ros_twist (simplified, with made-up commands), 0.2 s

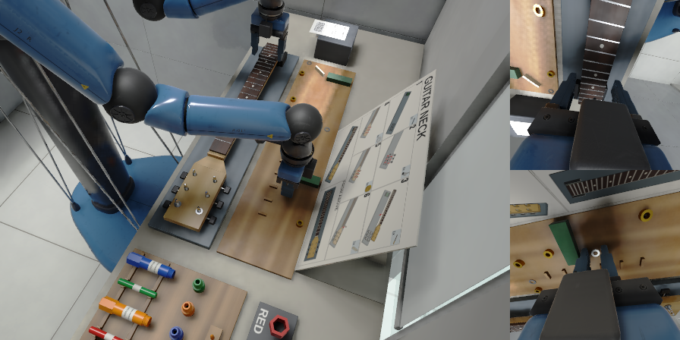R 579 -68 20, 0 0 -100, -1 -100 0, 23. L 392 320 81, 0 0 -100, -100 1 0, 68. Base. Camera 631 -536 742, -16 55 -82, 94 33 3

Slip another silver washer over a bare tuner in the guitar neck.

right_twist: {linear: {x: 0.002, y: 0.000, z: -0.005}, angular: {x: 0.00, y: 0.00, z: 0.00}}
right_gripper: {position: 0.020}
left_twist: {linear: {x: 0.000, y: 0.000, z: 0.000}, angular: {x: 0.00, y: 0.00, z: 0.00}}
left_gripper: {position: 0.068}
cmd_vel: {linear: {x: 0.000, y: 0.000}, angular: {z: 0.00}}
